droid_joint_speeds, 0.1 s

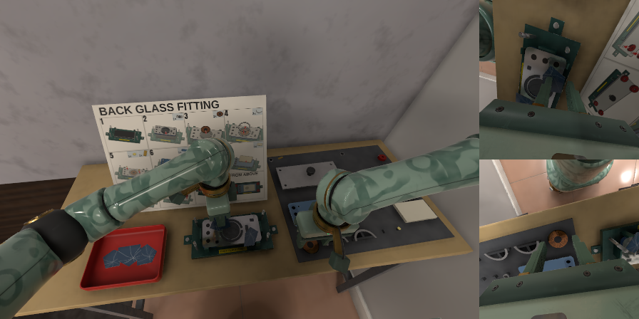R joints 94 52 -119 136 88 -83 113, 311 -205 43, 0 0 -100, 1 100 0, 50. L joints 59 12 -69 97 105 -131 36, 403 13 43, -9 -1 -100, 99 7 -10, 28. Torso joints 313. Base. Head -7 49. Camera 153 -9 546, 66 -8 -75, -12 -99 0

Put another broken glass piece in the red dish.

[0.01, 0.00, 0.00, 0.01, 0.00, 0.00, 0.00, 0.55, -0.05, -0.19, 0.08, -0.15, -0.04, -0.13, 0.05, 0.75, -0.002, 0.000, 0.000, 0.00, 0.00, 0.00]
